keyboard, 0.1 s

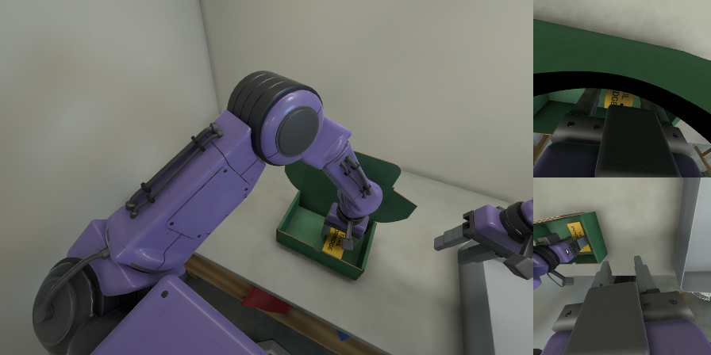R 387 463 206, -23 97 12, 85 26 -46, 42. L 208 626 317, 0 100 0, 88 0 -48, 69. Base. Head 34 49. Camera 663, 0 75 66, 100 0 0

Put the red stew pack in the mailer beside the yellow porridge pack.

L> a2 r20 w1 e1
